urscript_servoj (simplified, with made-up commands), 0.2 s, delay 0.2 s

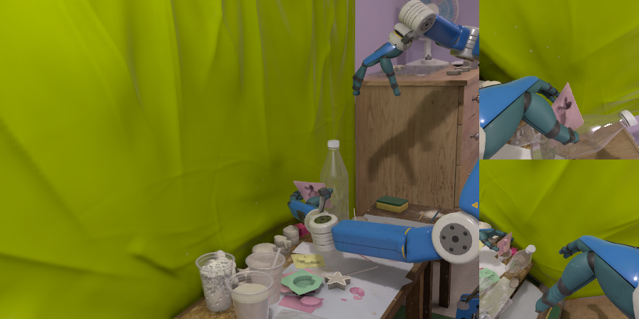R joints 72 63 -46 128 66 -97 74, 492 -127 406, 0 0 -100, 100 0 0, 96, tips 15 -12 123, 21 106 124, 4 106 125. L joints 13 11 -9 71 112 -40 4, 605 55 145, 10 -98 16, -98 -6 21, 78, tips 15 0 125, 21 -93 126, 4 -92 125. Torso joints 322. Camera -4 1224 593, 57 -78 -25, -82 -57 -7
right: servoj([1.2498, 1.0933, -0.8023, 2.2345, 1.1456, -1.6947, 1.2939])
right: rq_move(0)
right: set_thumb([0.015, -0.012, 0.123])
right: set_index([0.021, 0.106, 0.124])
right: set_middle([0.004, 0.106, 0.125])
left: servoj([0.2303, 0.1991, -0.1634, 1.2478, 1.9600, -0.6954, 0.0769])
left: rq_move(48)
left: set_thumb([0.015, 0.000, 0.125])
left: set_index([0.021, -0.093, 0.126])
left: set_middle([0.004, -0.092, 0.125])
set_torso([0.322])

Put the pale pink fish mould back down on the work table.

left: servoj([0.2423, 0.3915, -0.2844, 1.4152, 1.7544, -0.6434, 0.2219])
left: rq_move(88)
left: set_thumb([0.016, -0.004, 0.125])
left: set_index([0.021, -0.091, 0.125])
left: set_middle([0.004, -0.091, 0.125])
